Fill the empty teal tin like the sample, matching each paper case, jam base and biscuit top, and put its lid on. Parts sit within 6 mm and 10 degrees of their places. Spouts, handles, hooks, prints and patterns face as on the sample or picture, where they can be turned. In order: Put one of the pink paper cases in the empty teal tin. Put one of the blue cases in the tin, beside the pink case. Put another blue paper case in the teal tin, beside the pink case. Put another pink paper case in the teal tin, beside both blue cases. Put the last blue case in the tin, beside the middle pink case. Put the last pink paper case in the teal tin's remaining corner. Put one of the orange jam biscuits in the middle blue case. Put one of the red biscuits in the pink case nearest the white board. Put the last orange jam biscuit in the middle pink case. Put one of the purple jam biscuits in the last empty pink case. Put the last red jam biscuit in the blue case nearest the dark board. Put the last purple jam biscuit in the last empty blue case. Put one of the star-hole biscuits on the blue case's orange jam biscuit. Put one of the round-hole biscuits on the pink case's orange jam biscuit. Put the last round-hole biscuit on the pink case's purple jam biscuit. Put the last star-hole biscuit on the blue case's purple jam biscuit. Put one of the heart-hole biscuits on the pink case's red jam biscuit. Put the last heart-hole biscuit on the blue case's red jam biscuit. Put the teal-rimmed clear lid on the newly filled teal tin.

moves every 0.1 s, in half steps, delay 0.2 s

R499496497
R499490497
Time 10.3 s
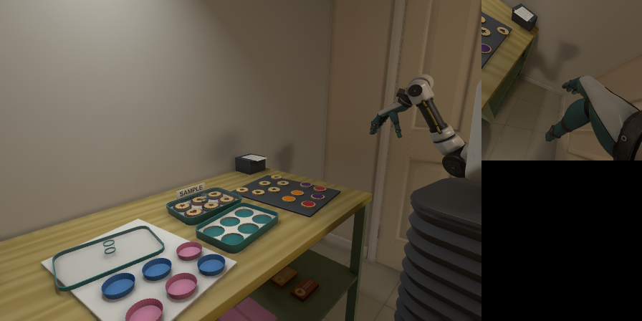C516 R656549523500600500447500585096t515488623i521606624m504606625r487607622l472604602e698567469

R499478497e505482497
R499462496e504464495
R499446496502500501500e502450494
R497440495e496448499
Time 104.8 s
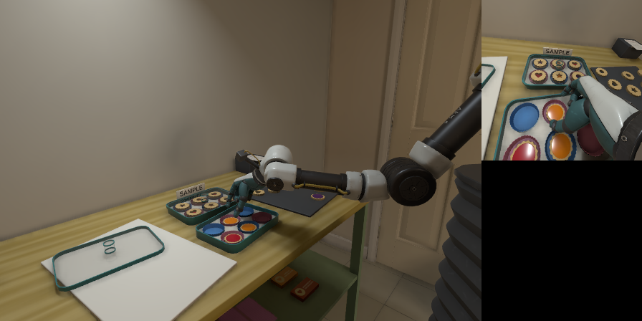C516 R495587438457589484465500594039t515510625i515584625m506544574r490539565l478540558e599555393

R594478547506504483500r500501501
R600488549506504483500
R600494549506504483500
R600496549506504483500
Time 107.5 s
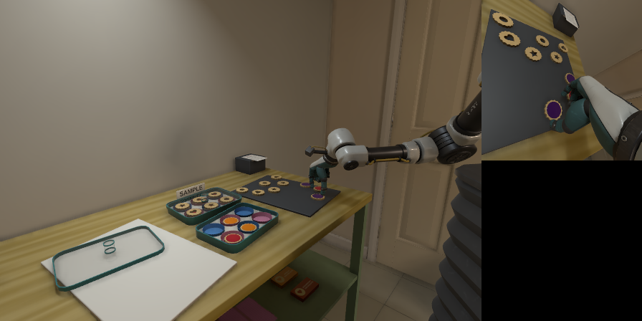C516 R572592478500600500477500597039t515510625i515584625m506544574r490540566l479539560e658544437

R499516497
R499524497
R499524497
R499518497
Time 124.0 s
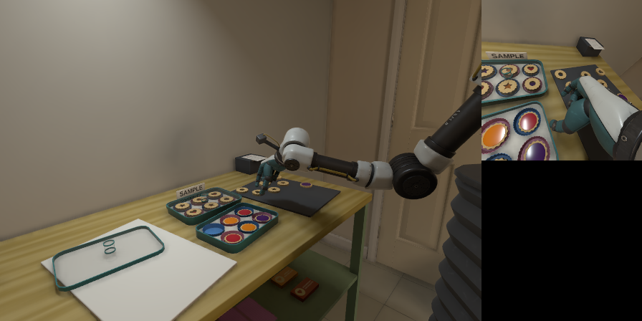C516 R521583466464593495485500599039t515510624i515584625m506543574r490540566l478539560e614557412

R581494574504496482500
R581496574504496482500
R582494574504496482500
R582496574504498482500
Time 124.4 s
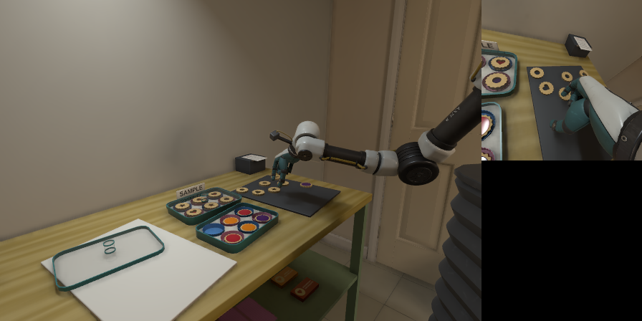C516 R538583482477597496482499598039t515510624i515584625m506543574r490540566l478539560e627552427

R582496574504498482500
R581498574504496482500
R579502573504496482500
R576514570504496482500
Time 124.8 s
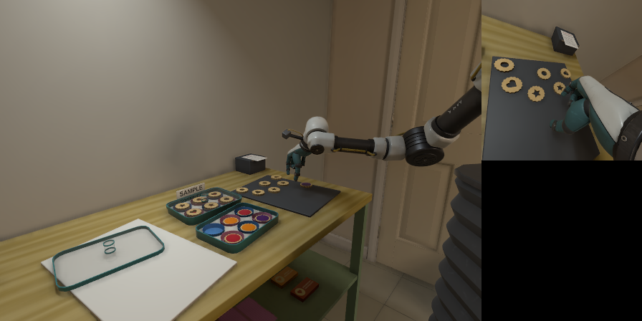C516 R555583498489599498479499598039t515510624i515584625m506543574r490540566l478539560e640542441

R563528557503498486500
R541538535503498491500
R520536515
R507522504501500498500
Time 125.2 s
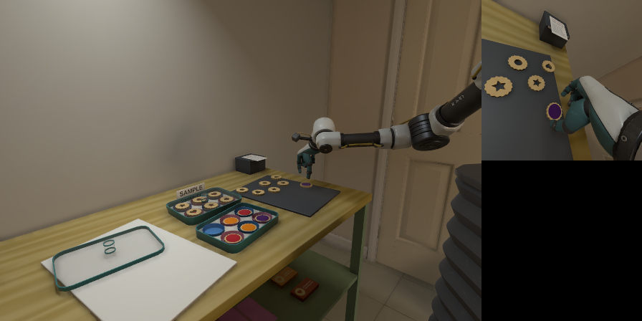C516 R568588510499600500477500597039t515510624i515584625m506543574r490540566l478539560e646536446

R500506500
hold
hold
hold
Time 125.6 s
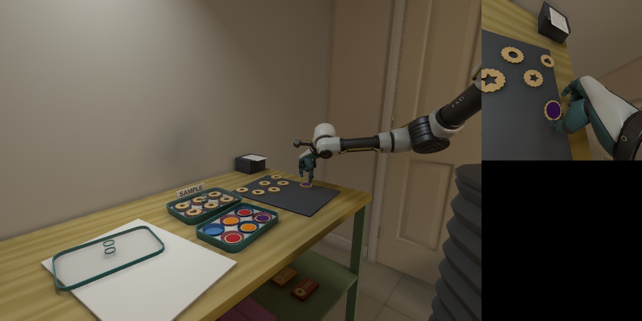C516 R569592511500600500477500597039t515510624i515584625m506543574r490540566l478539560e645538445

R501506496
R499516496
R499524496
R499524497
R501518498
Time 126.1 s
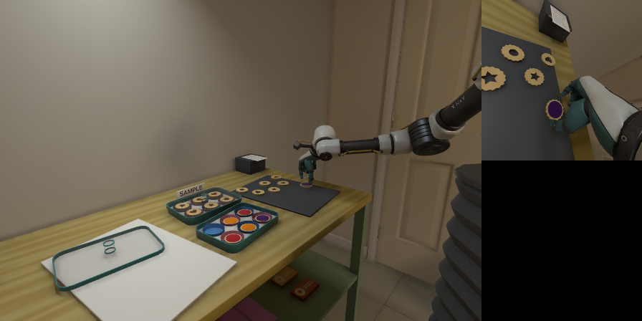C516 R569595511500600500477500597039t515510624i515584625m506543574r490540566l478539560e644540443

R501510498
R501502498
hold
hold
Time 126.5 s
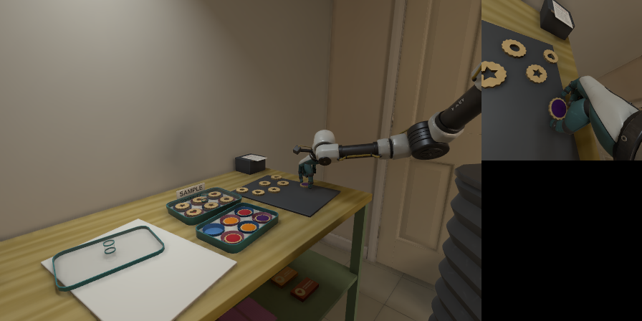C516 R569598511500600500477500597039t515510624i515584625m506543574r490540566l478539560e643541442

Rt500511500i500489500
Rt500504500i500496500
Rt501506500i501494500m500500497r500500497l501500498
R501502498t501506499i501494499
Rm500500497r500500497l501501497
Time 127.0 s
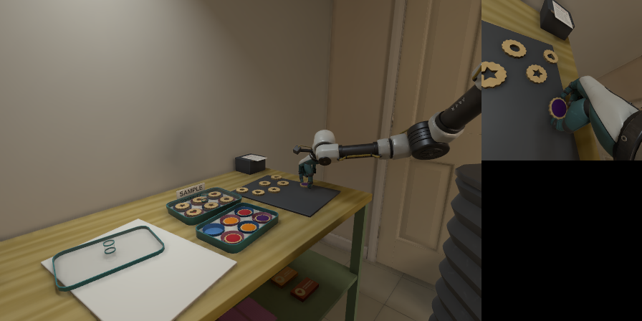C516 R569598511500600500477500597032t515514624i515578625m506543574r490540566l478539559e643541442

Rm500500497r500500497l501500497
Rt500506500i500495500m500500497
Rm500500497r500500497l500500498
Rm500500497r500501498
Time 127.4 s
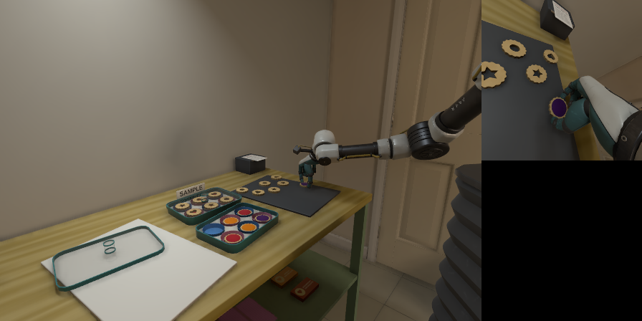C516 R569598511500600500477500597030t515515624i515576625m506543569r490540561l479539555e643541442

Rt501507499i501494499m500501498l500501499
hold
hold
R501482496
R499462496
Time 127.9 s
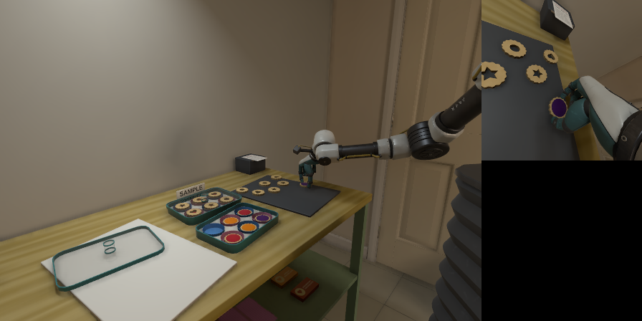C516 R569598511500600500477500597029t515516624i515576625m506544566r490541559l479540554e643541442

R487434487
R475422473499500504500
R455430451497500508500
R436450432497500509500
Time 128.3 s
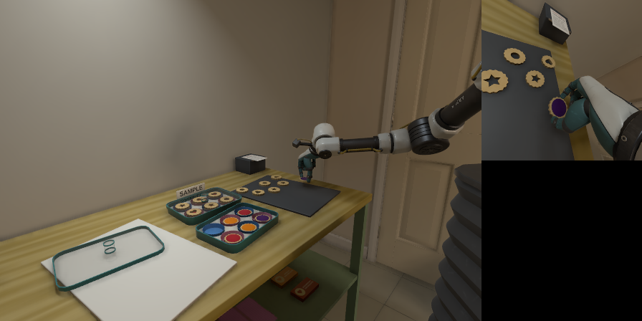C516 R567587508499600500477500597029t515516624i515576625m506544566r490541559l479540554e645537445

R424474419498500512500
R420488418498498512500
R421498416496500511500
R421498416496500511500
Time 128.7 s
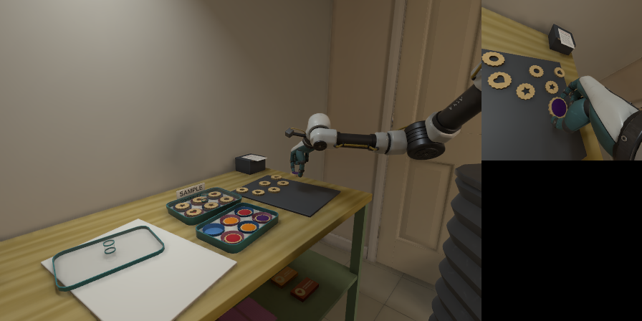C516 R552581494491600498477499597029t515516624i515576625m506544566r490541559l479540554e637544439

R420498418498500512500
R422498419497500514500
R422498419497500514500
R423498417497500514500
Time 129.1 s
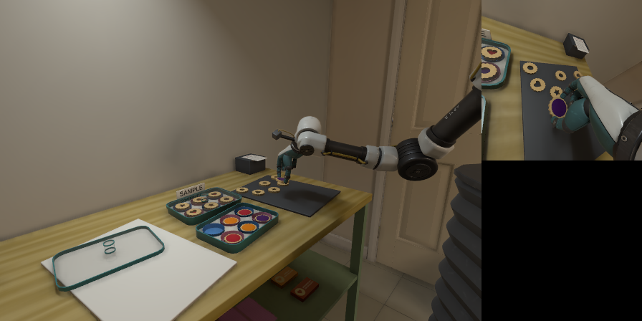C516 R535581477482598496478500597029t515516624i515576625m506544566r490541559l479540554e622554424

R423498417498498512500
R424498419496498511500
R422498419496500513500
R423498417497500514500
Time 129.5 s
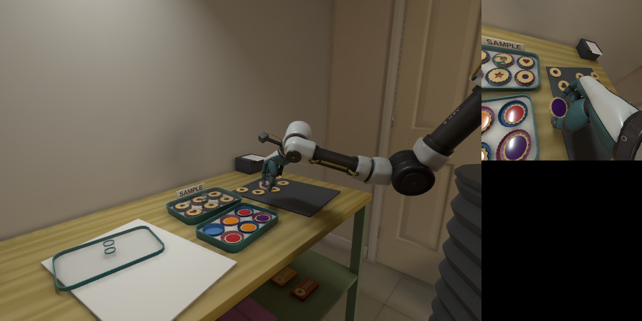C516 R519581460474596494477500597029t515516624i515576625m506544566r490541559l479540554e609557408

R423498417497500514500
R423496417497500514500
R424496419497500514500
R425500417497500514500
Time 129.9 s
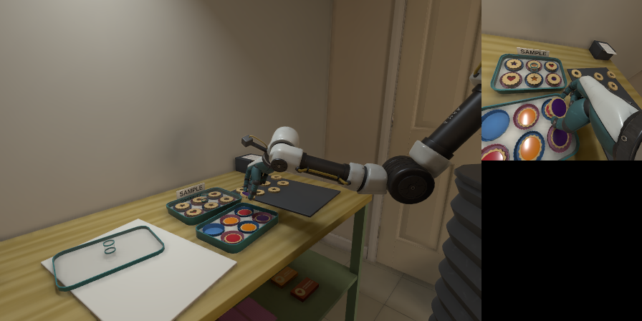C516 R502581443465593492477500597029t515516624i515576625m506544566r490541559l479540554e598555394

R424504419498500512500
R429512423498500512500
R446522442497500509500
R467530459497500508500
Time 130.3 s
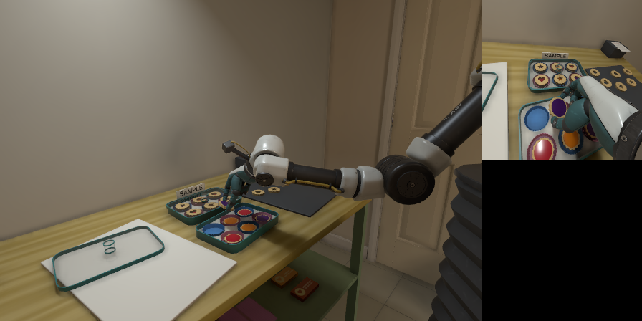C516 R485583427457590490477499597029t515516624i515576625m506544566r490541559l479540554e589549383

R486522480
R496510492
R502500501
hold
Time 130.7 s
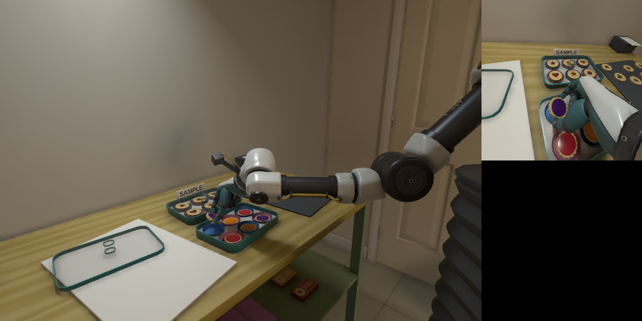C516 R480588421454588489477500597029t515516624i515576625m506544566r490541559l479540554e586547381

hold
hold
R503506499
R504518501
R504526501
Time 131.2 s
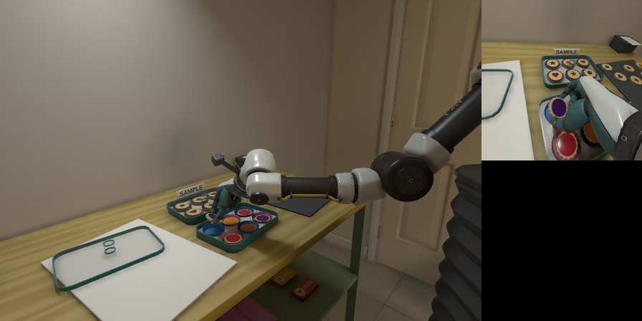C516 R481589422454588489477500597029t515516624i515576625m506544566r490541559l479540554e586547381

R502524501
R503518499
R503512499
hold
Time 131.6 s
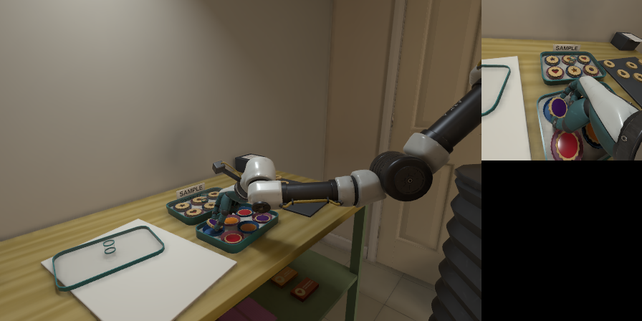C516 R481594422454588489477500597029t515516624i515576625m506544566r490541559l479540554e586548382

R501498496
hold
hold
hold
Rt500505500i500495500r500501499
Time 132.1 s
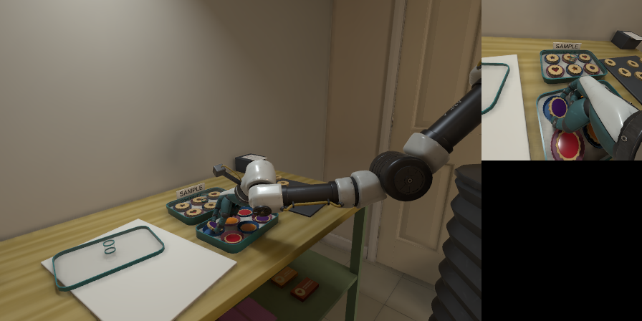C516 R481595422454588489477500597029t515516624i515576625m506544566r490541559l479540554e586548382

Rt500502500i500498500
Rt500499500i500501500r500499500
Rt500497500i500503500r500499501
Rt500495500i500505500
Rt500494500i500506500m500499504r500500502l500500502
Rt500496500m500499505r500499503l500498503
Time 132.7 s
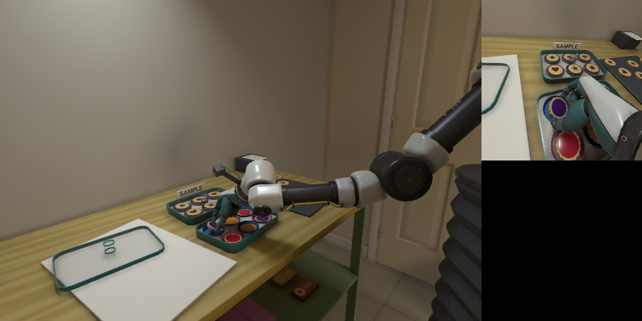C516 R481595422454588489477500597034t515513624i515579625m506544566r490541560l479540554e586548382

Rm500500506
R503492499m500500504r500499503l501499503
R503476499m500500503
R504460501r500500502
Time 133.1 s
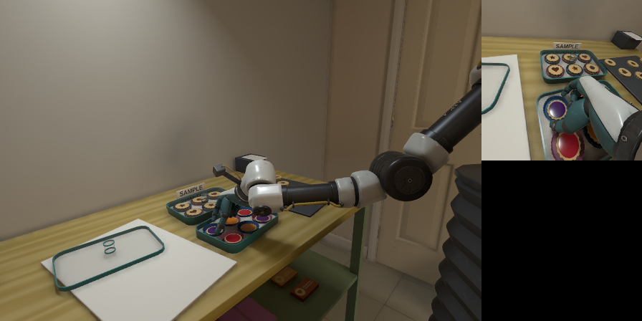C516 R481595422454588489477500597040t515509624i515584625m506544573r490539563l479538557e587548382

R513446517501502496500l500501501
R530444537503502492500r500501501
R546456564504502489500r500501501
R558472585503504484500
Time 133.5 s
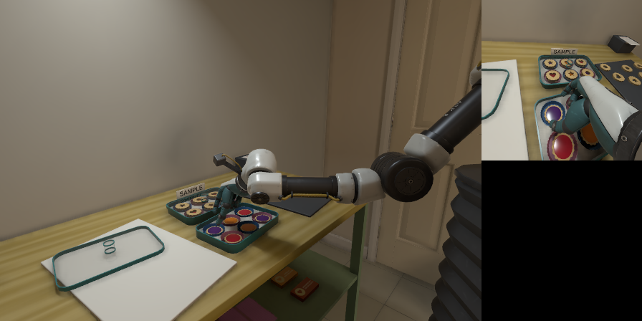C516 R484586426456589490478500598040t515509624i515584625m506543574r490540565l479539559e588548383

R563486593504506482500
R565492594504506482500
R568494593504504482500
R566492592504504482500
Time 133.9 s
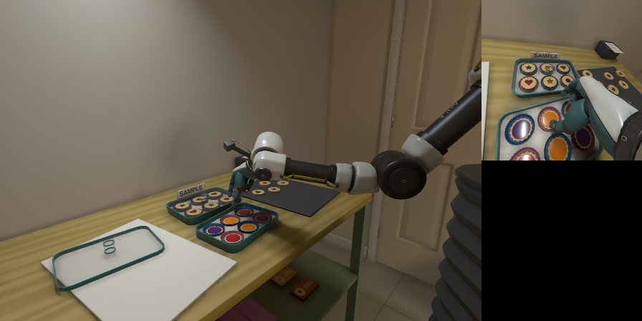C516 R496583445467594494481500598040t515509624i515584625m506543574r490540566l479539559e592551394

R566494592504504482500
R565496594504506482500
R565494594504506482500
R567494595502506482500
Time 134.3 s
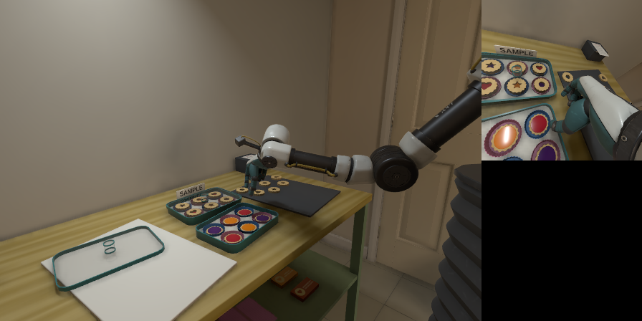C516 R510583465478598497484500599040t515509624i515584625m506543574r490540566l479539559e597550407

R567496595502504482500
R563498593504504482500
R562506591504504482500
R560518584503506484500
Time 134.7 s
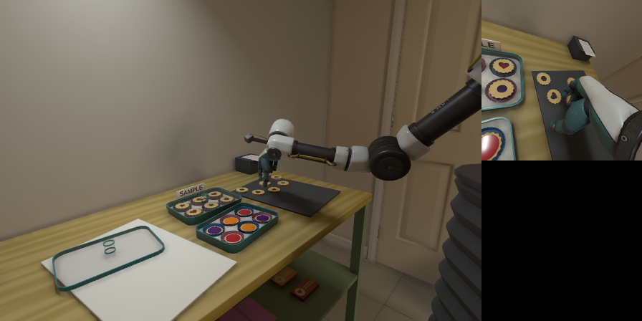C516 R524583485491600499487500599040t515509624i515584625m506543574r490540566l479539559e601546420

R545534560502504488500
R526540534
R511530512501500498500
R504512501
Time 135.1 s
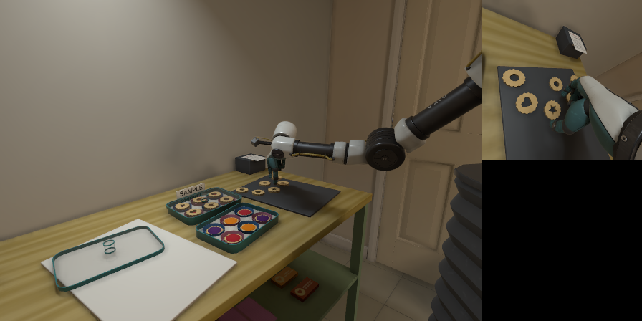C516 R534590499500600500490500599040t515509624i515584625m506543574r490540566l479539559e602543425

R501500496
hold
hold
hold
R503506497
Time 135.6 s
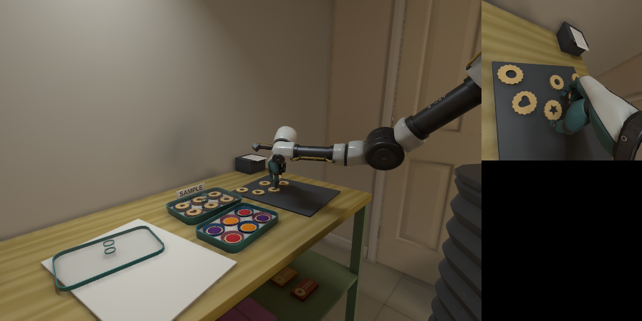C516 R534592499500600500490500599040t515509624i515584625m506543574r490540566l479539559e602543425

R503516497
R504522495
R503520497
R503516497
R503510499
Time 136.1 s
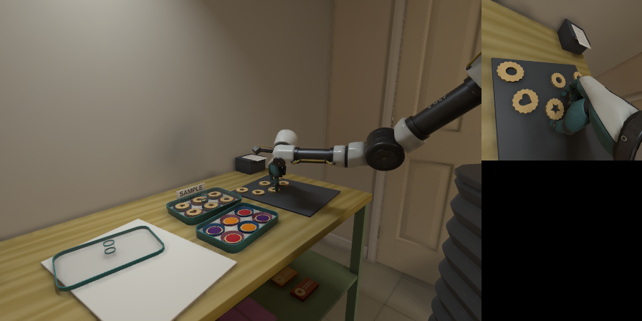C516 R534596499500600500490500599040t515509624i515584625m506543574r490540566l479539559e601543424

R501502498
hold
Rt500501500
hold
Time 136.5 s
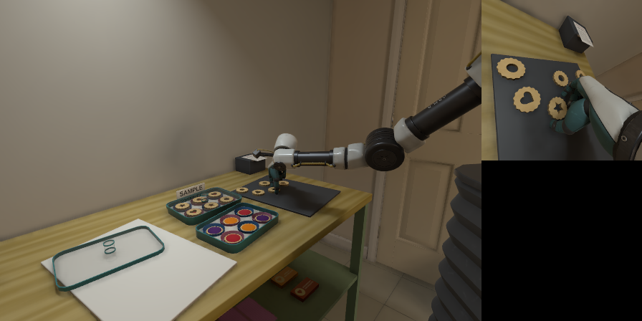C516 R534598499500600500490500599040t515509624i515584625m506543574r490540566l479539559e601543424

hold
R503500497t500512500i500489500
Rt500504500i500495500
Rt501506500i501493500m500500497r500500497l500500498
Rt501506500i501495500
Rm500500497l501500497
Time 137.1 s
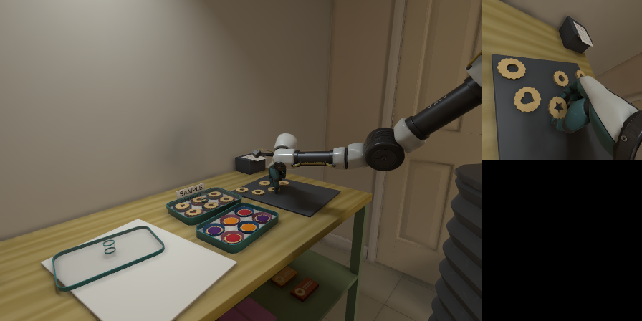C516 R534598499500600500490500599032t515514624i515578625m506543573r490540565l479539559e601543424

Ri500495500m500500497r500500497
Rt500507499i500494499m500500497l500500498
hold
Rt500507499i500493499m500500497r499501498l500501498
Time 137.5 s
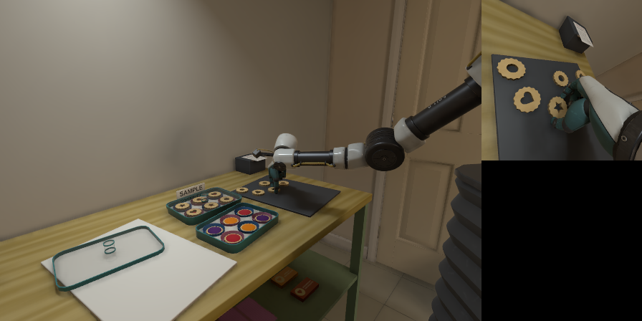C516 R534598499500600500490500599030t515515625i515577625m506544569r491540561l479539556e601543424

hold
hold
hold
R503482497
R502460494
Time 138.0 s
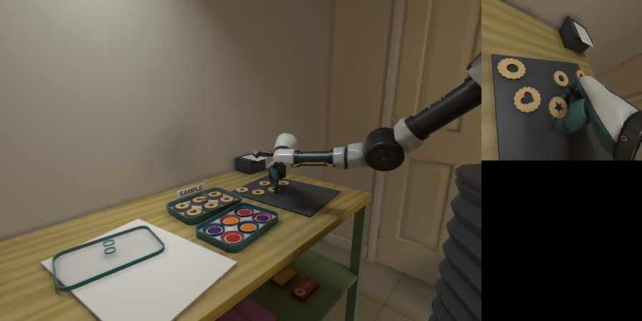C516 R534598499500600500490500599030t515515624i515576625m506544566r490541559l479540554e601543424

R496434482500502500500
R486426459500504500500
R476438428500508500500
R465460404501510498500
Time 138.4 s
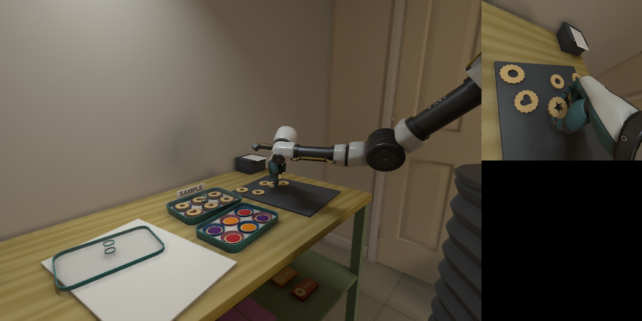C516 R533588496500600500491500600030t515515624i515576625m506544566r490541559l479540554e602544424

R459480391501510498500
R459490391500510500500
R459496391500510500500
R459496391500510500500
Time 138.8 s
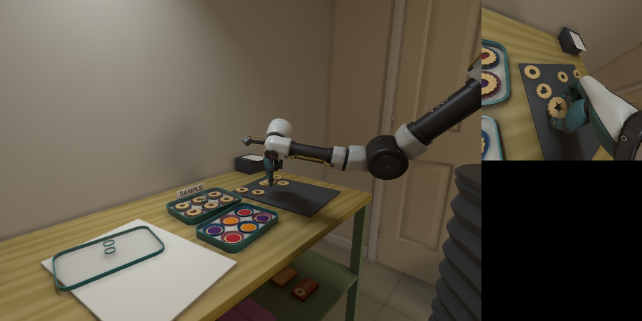C516 R525583475500600501498499600030t515515624i515576625m506544566r490541559l479540554e596547412

R459498391498510499500
R459498389498510499500
R459496391500510500500
R459498391500510500500
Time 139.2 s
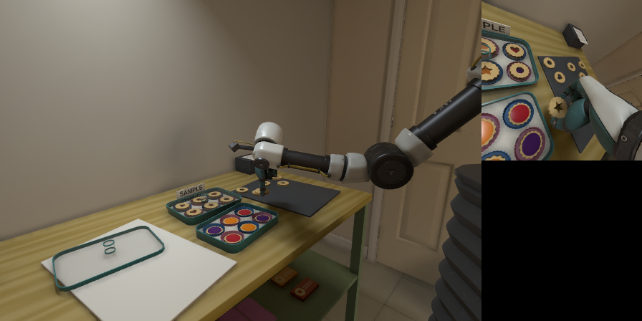C516 R516583453500600500506500600030t515515624i515576625m506544566r490541559l479540554e588547397

R461504392500510500500
R463512397500510500500
R470524420500508500500
R481528449
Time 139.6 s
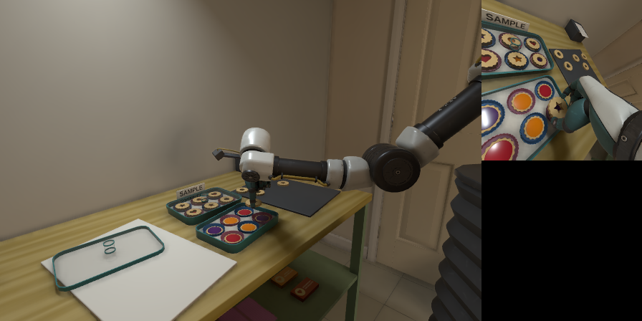C516 R507584431501600500513500599030t515515624i515576625m506544566r490541559l479540554e581543383

R493524477
R499510491499500502500
R501502498t499507499m500501500r500501499l500500499
hold
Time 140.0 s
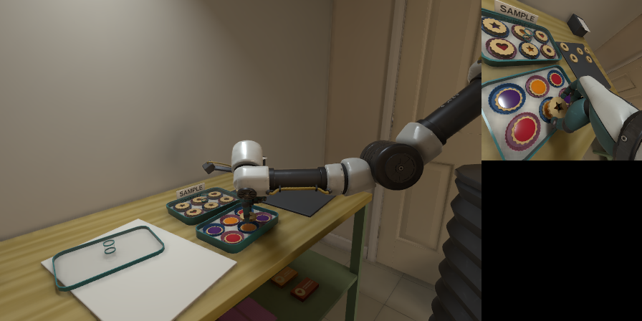C516 R505589424500600501515499599030t515515624i515576625m506544566r490541559l479540554e579540380

hold
hold
R503504499500498500500
R503512499500496500500
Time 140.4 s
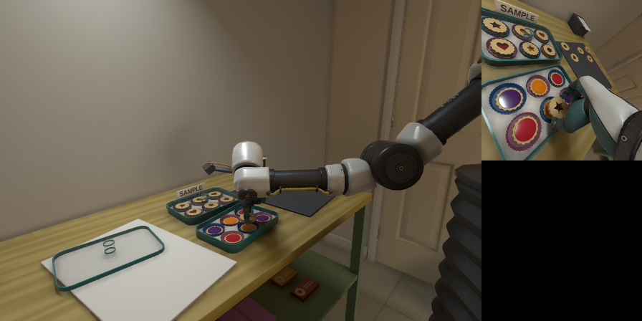C516 R505590424500600500515500599030t514516624i515576625m506544566r490542558l478540553e579540380

R503518499500496500500
R501516498500496500500
R503514499
R503508499
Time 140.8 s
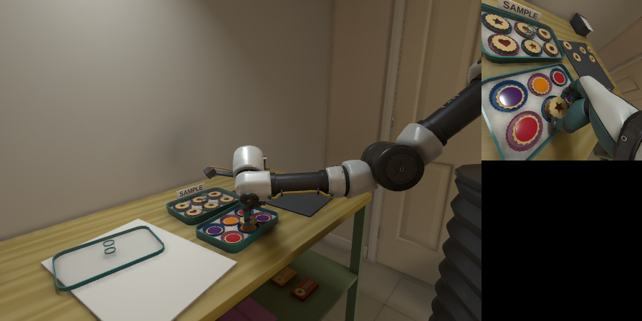C516 R505593424500600500512500599030t514516624i515576625m506544566r490542558l478540553e580541380

R501502498
hold
hold
hold
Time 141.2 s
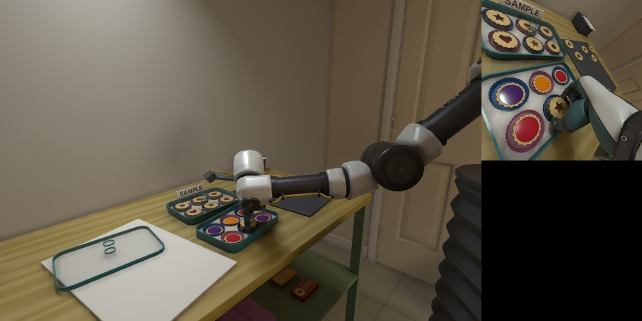C516 R505595424500600500512500599030t514516624i515576625m506544566r490542558l478540553e580541380

Rt500503500i501497500
Rt501500500i500499500
Rt500498500i500502500
R503494499t500496500i500504500
Rt500494500i500507500m500500502r500500502l500500502
Rt500496500m500499505r500499504
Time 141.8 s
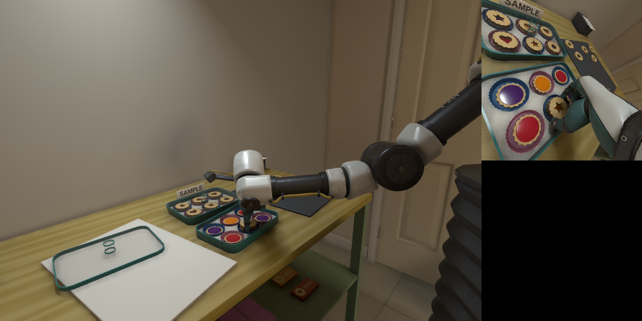C516 R505595424500600500512500599033t514514624i515578625m506544566r490542558l478540553e580541380

Rt501498500i500503500m500500505r500499505
Rm500500505r500499505l500500502
R501488496m500500503r500499503
R501474496r500500502
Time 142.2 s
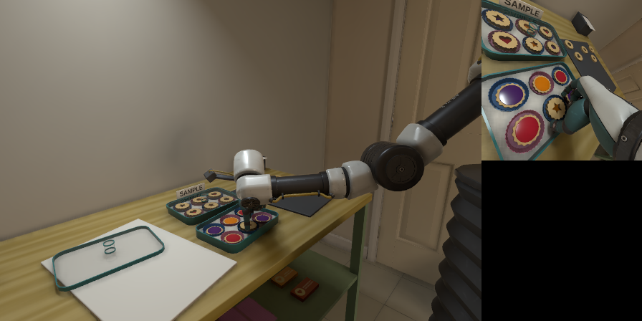C516 R505595424500600500512500599040t514509624i515584625m506544571r490541563l478540555e580541380

R504450501m500500501r500500501l500500502
R508428509m500500501r500500501
R516420527
R528424549l501500501
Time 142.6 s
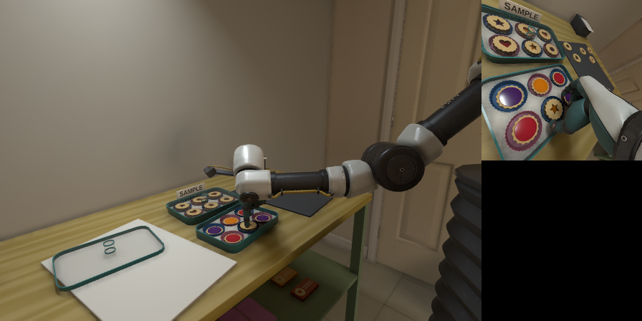C516 R505588425500600500512500599040t515509624i515584625m506544574r490540566l478540557e580542380

R538444568500502500500
R542466575l501499501
R538482568
R528490548
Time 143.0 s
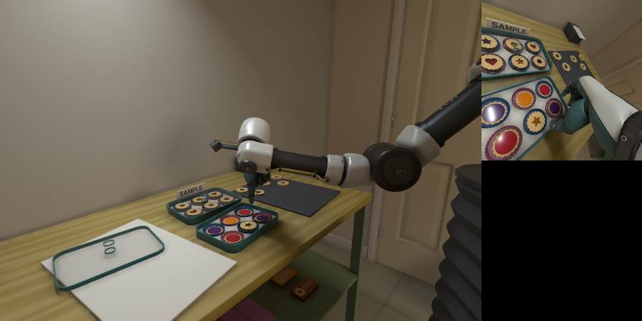C516 R511575436500600500513500599040t515509624i515584625m506544574r490540566l479540559e583544388

R517496525
R508496509
hold
hold
